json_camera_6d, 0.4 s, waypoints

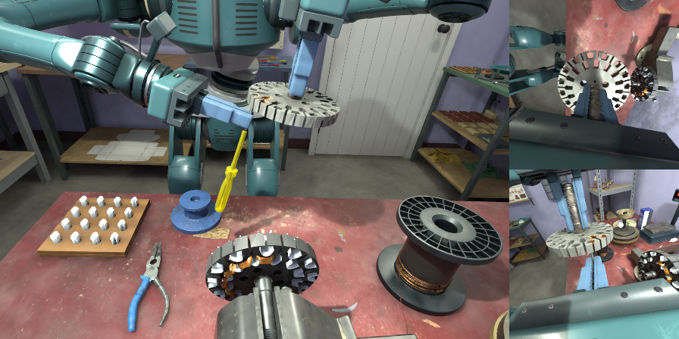R -16 -76 420, 94 33 9, -8 48 -87, 3. L 61 -122 408, -18 82 54, -4 55 -84, 17. Base. Camera 432, 4 -84 -53
{"right": {"position": [-0.016, -0.076, 0.420], "rotation": [0.335, -0.811, -0.479, -0.083, 0.481, -0.873], "gripper": 0.003}, "left": {"position": [0.061, -0.122, 0.408], "rotation": [0.984, 0.167, 0.067, -0.036, 0.546, -0.837], "gripper": 0.017}, "base": [0.000, 0.000, 0.000]}

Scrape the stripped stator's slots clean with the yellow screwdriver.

{"right": {"position": [-0.011, -0.076, 0.414], "rotation": [0.335, -0.815, -0.473, -0.074, 0.477, -0.876], "gripper": 0.000}, "left": {"position": [0.060, -0.127, 0.406], "rotation": [0.983, 0.168, 0.076, -0.027, 0.541, -0.840], "gripper": 0.000}, "base": [0.000, 0.000, 0.000]}
